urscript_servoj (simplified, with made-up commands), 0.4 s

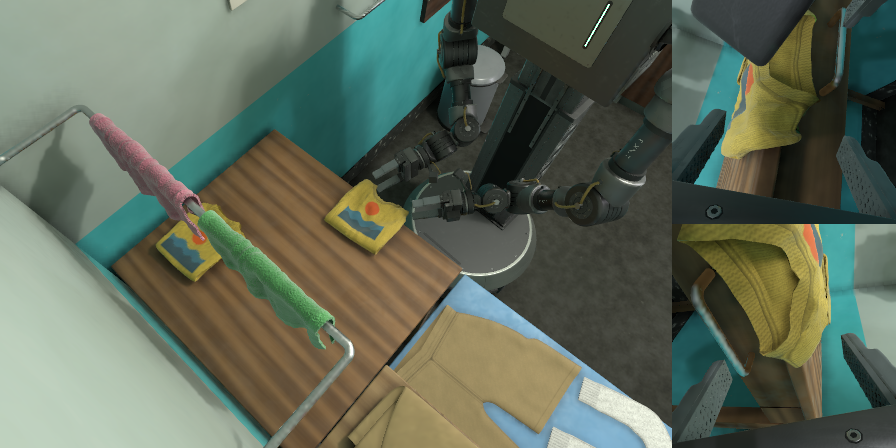R joints -12 3 -50 73 66 6 -72, 392 -181 764, 94 -27 -20, 21 1 98, 89. L joints 20 8 -115 61 65 -7 -35, 382 -43 758, 78 -61 -15, -20 -2 -98, 90. Torso joints 850. Base. Camera 957 272 1882, -30 -35 -89, -73 68 -2
right: servoj([-0.2035, 0.0559, -0.8706, 1.2730, 1.1581, 0.1005, -1.2564])
right: rq_move(48)
left: servoj([0.3418, 0.1443, -2.0069, 1.0660, 1.1292, -0.1174, -0.6085])
left: rq_move(46)
set_torso([0.850])
set_base([0.000, 0.000, 0.0000])

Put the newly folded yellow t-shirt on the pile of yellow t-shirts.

right: servoj([-0.1577, 0.0614, -0.8472, 1.2533, 1.1222, 0.0712, -1.2504])
left: servoj([0.3617, 0.0851, -1.9641, 0.9725, 1.0624, -0.1084, -0.5608])
set_base([0.000, 0.000, -0.0001])
